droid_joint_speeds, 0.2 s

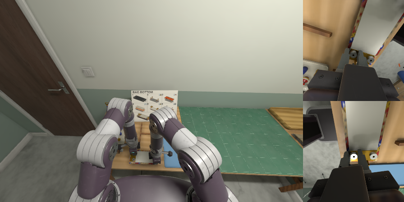R joints -36 41 38 102 -19 -1 -44, 300 -16 42, -1 0 -100, 99 15 -1, 25. L joints -10 43 35 104 11 -1 -83, 354 138 44, 0 0 -100, -99 -14 0, 25. Torso joints 799. Base. Camera 26 4 880, 72 2 -69, 3 -100 0

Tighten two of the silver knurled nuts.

[0.00, -0.09, 0.15, -0.10, -1.04, 0.02, -0.99, 0.65, 0.00, -0.10, 0.17, -0.10, 0.90, 0.03, 1.11, 0.65, -0.001, 0.000, 0.000, 0.00]
